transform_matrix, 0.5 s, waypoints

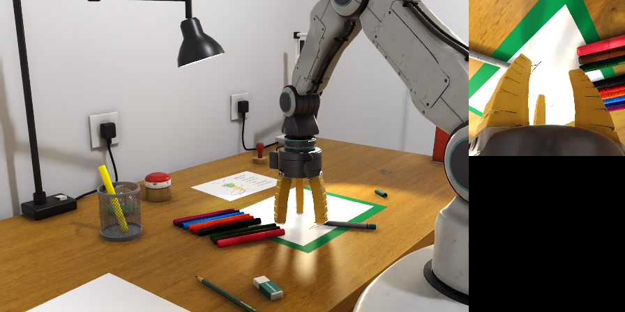R 457 -153 15, -5 2 -100, 40 92 0, 71. Camera -82 627 393, 66 -71 -25, -73 -68 -1
matrix: -0.915 0.401 -0.052 0.457 0.400 0.916 0.020 -0.153 0.055 -0.003 -0.998 0.015; gripper: 0.071

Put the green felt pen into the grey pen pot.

matrix: -0.915 0.401 -0.052 0.479 0.401 0.916 0.015 -0.101 0.054 -0.007 -0.999 0.017; gripper: 0.070
